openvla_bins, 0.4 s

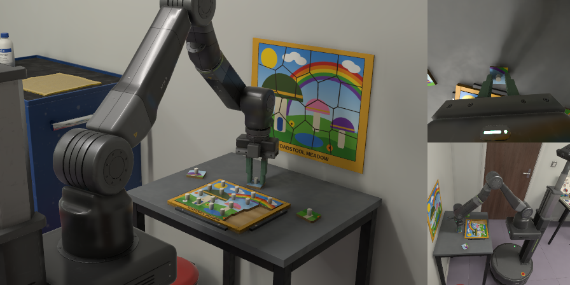R 120 101 1666, -1 95 32, 94 12 -32, 27. Base. Camera 1454, 1 -95 -32

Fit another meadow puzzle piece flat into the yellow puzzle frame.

128 128 128 128 127 128 0 128 128 128
